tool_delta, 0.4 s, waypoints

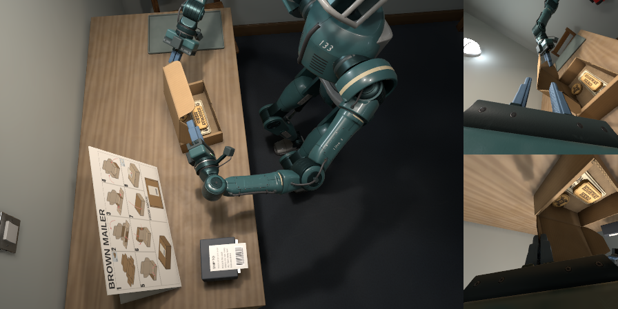R -218 1062 817, -42 67 -61, 87 9 -49, 2. L -120 991 537, -31 3 95, 29 95 7, 37. Base. Camera 2083, 0 91 41, 100 0 0

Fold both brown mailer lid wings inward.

R500500500500500501499 L510504482473494533500 B500500500
